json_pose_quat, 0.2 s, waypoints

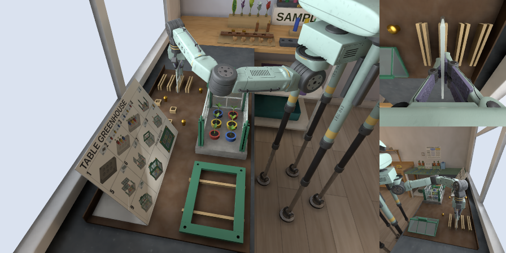R 643 -417 98, -9 -15 -98, 87 -50 0, 3. Base. Camera 939 649 750, -22 -69 -69, -94 33 -2
{"arm": {"position": [0.643, -0.417, 0.098], "rotation": [0.044, 0.862, 0.499, -0.076], "gripper": 0.003}, "base": [0.000, 0.000, 0.000]}

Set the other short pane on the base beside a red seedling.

{"arm": {"position": [0.642, -0.417, 0.153], "rotation": [0.044, 0.864, 0.496, -0.076], "gripper": 0.000}, "base": [0.000, 0.000, 0.001]}
